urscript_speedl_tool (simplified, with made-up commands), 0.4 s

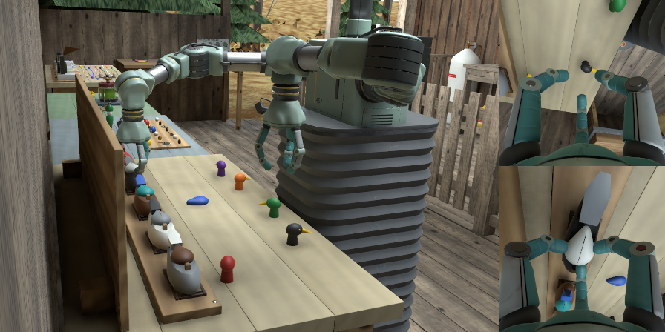R -312 439 1411, 0 100 2, 100 0 10, 36, tips 0 -30 133, 23 12 133, -21 11 132. L 86 322 1125, 1 100 0, 41 0 91, 46, tips 0 31 146, 27 -16 146, -27 -16 146. Base. Camera 507, 1 28 96, 100 -4 0

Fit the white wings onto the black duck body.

right: speedl(in_tool([0.000, 0.001, 0.006, 0.00, 0.00, 0.00]), a=5)
right: rq_move(216)
right: set_thumb([0.000, 0.000, 0.000])
right: set_index([0.000, 0.000, 0.000])
right: set_middle([-0.004, 0.000, 0.001])
left: speedl(in_tool([-0.001, 0.001, 0.001, 0.00, 0.00, 0.00]), a=5)
left: rq_move(171)
left: set_thumb([0.000, 0.000, 0.000])
left: set_index([0.000, 0.000, 0.000])
left: set_middle([0.000, 0.000, 0.000])
set_base([0.000, 0.000, 0.000])
